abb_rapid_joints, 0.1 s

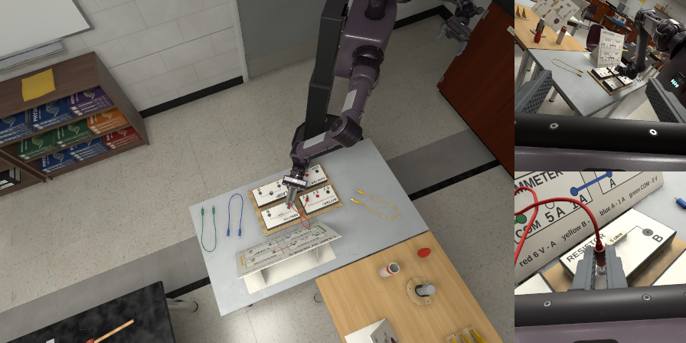R joints -6 94 -119 98 45 -68 -11, -89 -713 82, 0 -91 -41, -100 0 0, 11. L joints 33 59 -21 111 -61 55 -105, 403 102 391, -21 -97 -7, -89 16 43, 110. Torso joints 721. Base. Camera 28 -1175 1437, -21 38 -90, 94 32 -8
T_ROB_R: MoveAbsJ [-6.0,94.2,-119.0,97.8,44.6,-67.8,-10.6], vmax, fine, tool0;
T_ROB_R: g_MoveTo 11.0;
T_ROB_L: MoveAbsJ [32.9,59.2,-21.3,111.4,-60.8,55.2,-105.2], vmax, fine, tool0;
T_ROB_L: g_MoveTo 110.0;
Set_torso [720.9];
Set_base [0.0,0.0,0.0];

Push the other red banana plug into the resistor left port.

T_ROB_R: MoveAbsJ [-5.6,92.9,-118.8,96.6,42.6,-68.2,-9.0], vmax, fine, tool0;
T_ROB_R: g_MoveTo 0.0;
Set_base [0.1,0.1,0.0];
